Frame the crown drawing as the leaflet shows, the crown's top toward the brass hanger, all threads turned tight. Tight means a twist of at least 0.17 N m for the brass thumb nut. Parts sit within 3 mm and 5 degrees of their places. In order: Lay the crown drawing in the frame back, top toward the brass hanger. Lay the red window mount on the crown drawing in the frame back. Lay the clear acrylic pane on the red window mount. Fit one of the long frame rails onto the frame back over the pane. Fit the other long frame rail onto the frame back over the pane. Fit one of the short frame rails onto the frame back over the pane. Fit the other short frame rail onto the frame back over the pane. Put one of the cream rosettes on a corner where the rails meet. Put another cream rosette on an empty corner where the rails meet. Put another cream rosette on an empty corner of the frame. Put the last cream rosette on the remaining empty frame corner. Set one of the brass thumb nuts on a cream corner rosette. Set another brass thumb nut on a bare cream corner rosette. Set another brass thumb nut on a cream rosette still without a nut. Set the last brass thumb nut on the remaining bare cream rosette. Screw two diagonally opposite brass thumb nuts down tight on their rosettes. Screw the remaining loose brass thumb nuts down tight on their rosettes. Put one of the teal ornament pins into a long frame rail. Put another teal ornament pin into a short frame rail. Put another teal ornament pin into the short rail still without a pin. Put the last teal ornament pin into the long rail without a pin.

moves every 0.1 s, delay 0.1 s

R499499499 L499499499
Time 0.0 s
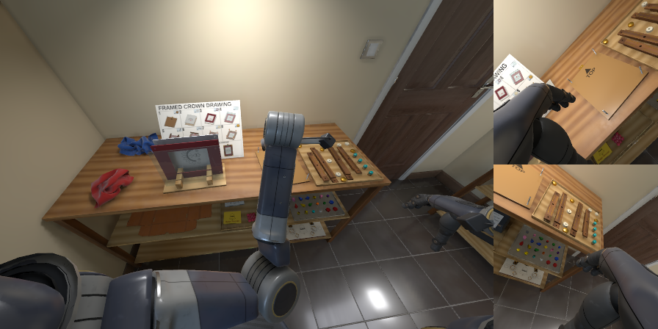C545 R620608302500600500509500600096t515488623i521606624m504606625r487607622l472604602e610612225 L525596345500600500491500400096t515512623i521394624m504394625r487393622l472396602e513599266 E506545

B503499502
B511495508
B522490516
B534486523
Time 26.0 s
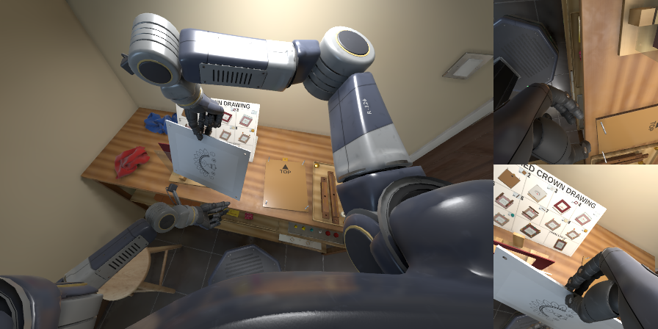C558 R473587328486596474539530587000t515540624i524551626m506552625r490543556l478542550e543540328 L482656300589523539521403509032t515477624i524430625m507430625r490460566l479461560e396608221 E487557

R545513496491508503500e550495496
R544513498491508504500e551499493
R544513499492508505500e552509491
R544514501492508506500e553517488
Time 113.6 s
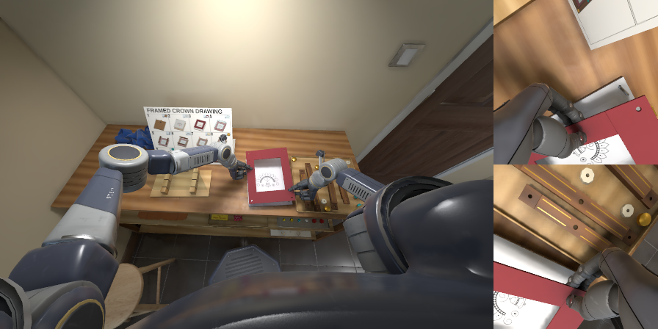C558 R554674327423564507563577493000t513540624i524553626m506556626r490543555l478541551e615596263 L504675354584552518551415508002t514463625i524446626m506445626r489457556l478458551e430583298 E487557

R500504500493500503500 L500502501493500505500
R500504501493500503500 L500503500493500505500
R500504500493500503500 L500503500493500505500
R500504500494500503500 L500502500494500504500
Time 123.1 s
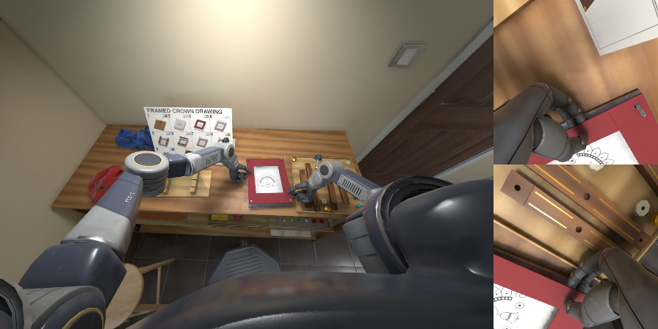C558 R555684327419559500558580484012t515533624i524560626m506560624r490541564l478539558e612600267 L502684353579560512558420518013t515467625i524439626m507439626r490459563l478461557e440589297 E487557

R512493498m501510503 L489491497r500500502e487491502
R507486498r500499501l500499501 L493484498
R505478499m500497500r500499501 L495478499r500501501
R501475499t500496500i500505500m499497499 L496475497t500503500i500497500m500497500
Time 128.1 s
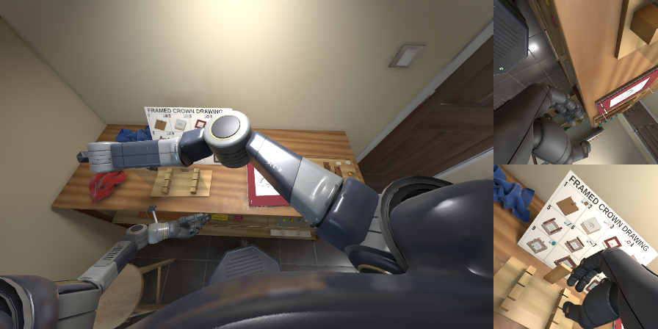C558 R417631332500600500498500600021t514529624i524565626m506565625r490540566l478539560e495565304 L457675295590471531472404490031t515476625i524430626m507430626r490460566l479461559e403613216 E487557

R501515501
R501519501
R501518500 L501499499
R502514500
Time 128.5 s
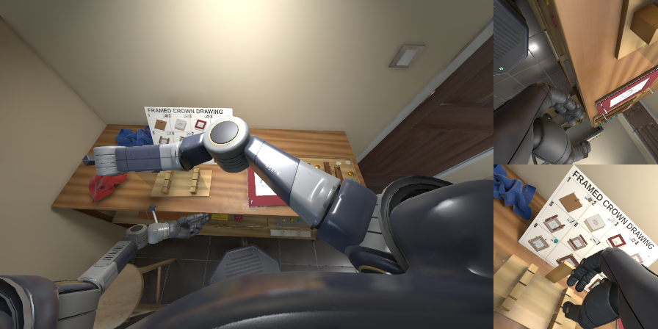C558 R416635332500600500498500600021t514529624i524565626m506565625r490540566l478539560e495568303 L457675295590470531472404490031t515476625i524430626m507430626r490460566l479461559e403613216 E487557

R501510499
hold
R502501499
hold
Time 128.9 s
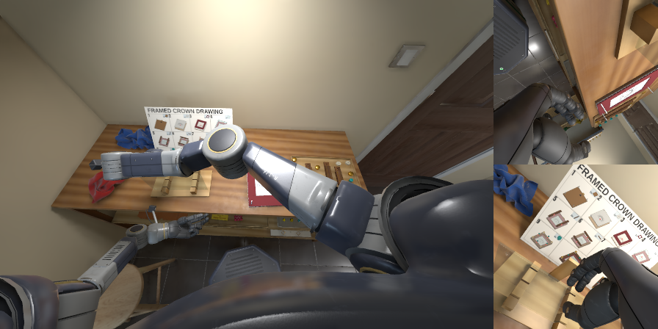C558 R416641332500600500498500600021t514529624i524565626m506565625r490540566l478539560e494571301 L457675295590471531472404490031t515476625i524430626m507430626r490460566l479461559e403613216 E487557

Rt501506500i500494500m500495500
hold
Ri500494500
Rt500505500i500494500m500495500
Rt500504500i500494500m500495500
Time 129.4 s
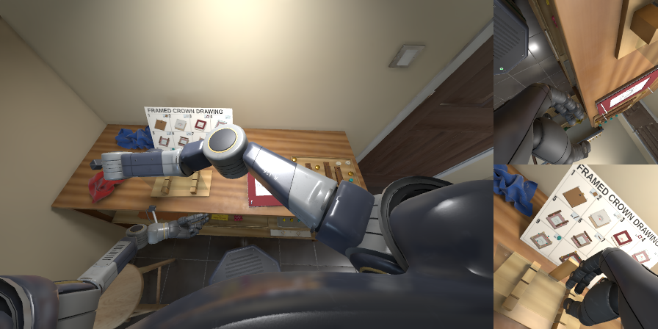C558 R416641333500600500498500600012t515534625i524560626m506561625r490540566l478539560e494571302 L457675295590471531472404490031t515476625i524430626m507430626r490460566l479461559e403613216 E487557

Rt500505500i500494500
Rt500505500i500494500m500495500
Rt500503500i500497499m500495500
Rt500500499i499498499m500495500
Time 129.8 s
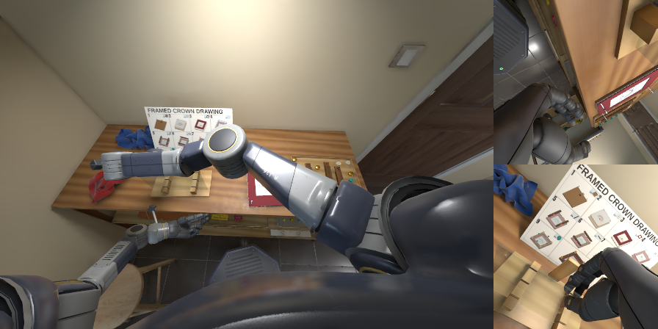C558 R416641333500600500498500600001t515538625i524554626m506555625r490540566l478539560e494571302 L457675295590470531472404490031t515476625i524430626m507430626r490460566l479461559e403613216 E487557

Rt501517494i497491497m500495497r500500499l501501499
Rt504532485i496484494m499490493r500500497l501500497
Rt506542477i495479490m499485489
Rt505539477i494479489m498484489r500500497l501500497
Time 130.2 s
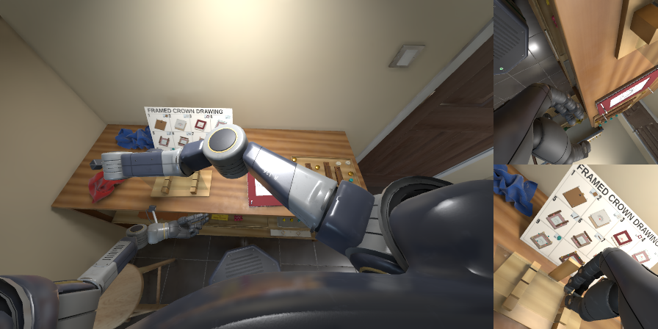C558 R416641333500600500498500600000t515540624i524552626m506553625r490540565l479539559e494571302 L457675295590470531472404490031t515476625i524430626m507430626r490460566l479461559e403613216 E487557

Rt505539477i492479489m499483490r500500497l501500497
Ri494478489r500500497
Rr500500497l500500498
Rr500500497l500500498
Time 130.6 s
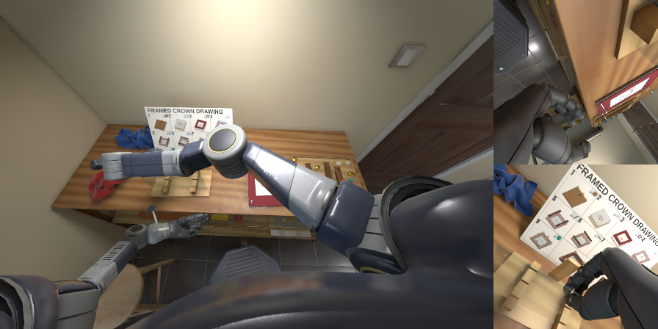C558 R416641333500600500498500600000t515541624i524552626m507553625r490540561l480539555e494571302 L457675295590470531472404490031t515476625i524430626m507430626r490460566l479461559e403613216 E487557

hold
Rt506538478r500501498l500501498
R502494499
R502485499e501489504
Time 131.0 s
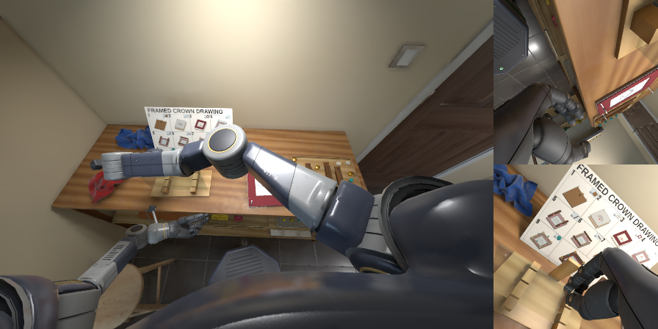C558 R416641332500600500498500600000t515541624i524552626m507553625r491540558l479540553e494571301 L457675295590470531472404490031t515476625i524430626m507430626r490460566l479461559e403613216 E487557

R501475499r499501499l500501499
R501468499
R502469494499501500500
R502474485r500501499l500501499
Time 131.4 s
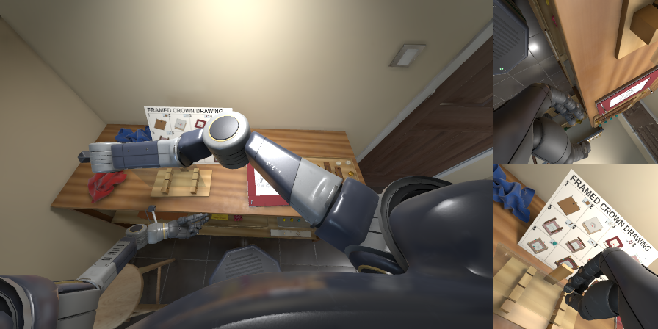C558 R416630332500600500498500600000t515541624i524552626m507553625r490541557l478541552e495565304 L457674295590471531472404490031t515476625i524430626m507430626r490460566l479461559e403613216 E487557

R503482479498502500500
R507490479498503500500
R512496484497504500500m498482489r500502499
R517498491495506501500e509497510
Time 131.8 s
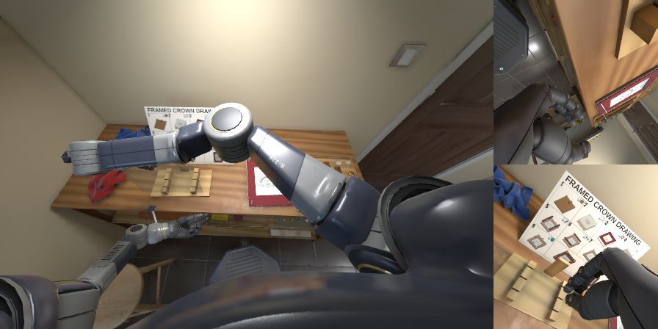C558 R418624325500600498501502600000t515541624i524552626m507553625r490542556l478542551e496561305 L457674295590470531472404490031t515476625i524430626m507430626r490460566l479461559e403613216 E487557

R525499500493508502500e519496518
R536500507491510502500e528500525
R543500511490512502500e536501528
R545500512489512503500e539503527
